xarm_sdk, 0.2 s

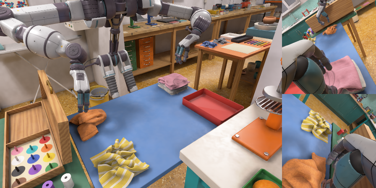R 558 -487 117, -2 -19 -98, 97 -25 2, 43, tips 21 26 153, 30 89 155, 6 90 154. L 525 198 176, -1 -14 -99, -17 98 -13, 44, tips 21 -26 153, 30 -90 155, 6 -91 155. Base. Camera 1302 -621 585, -73 46 -51, 55 83 -5
right.set_servo_cartesian([558.2, -487.4, 117.0, 178.6, 11.0, 75.2])
right.set_gripper_position(304)
right.move_thumb(21.1, 26.4, 153.3)
right.move_index(30.2, 89.3, 154.8)
right.move_middle(5.8, 89.6, 154.2)
left.set_servo_cartesian([525.0, 198.4, 176.1, -172.4, -1.9, -170.4])
left.set_gripper_position(317)
left.move_thumb(21.3, -25.6, 153.3)
left.move_index(29.9, -90.2, 154.7)
left.move_middle(5.6, -90.6, 154.7)
base.move(0.0, 0.0, 0.0)

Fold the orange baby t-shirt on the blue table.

right.set_servo_cartesian([556.9, -495.0, 92.4, 180.3, 10.4, 77.8])
right.set_gripper_position(283)
right.move_thumb(21.1, 28.9, 153.3)
right.move_index(30.2, 88.1, 154.9)
right.move_middle(5.8, 89.0, 154.3)
left.set_servo_cartesian([525.2, 198.3, 176.1, -172.4, -1.9, -170.4])
left.set_gripper_position(319)
left.move_thumb(21.4, -25.4, 153.3)
left.move_index(29.9, -90.3, 154.6)
left.move_middle(5.6, -90.8, 154.6)
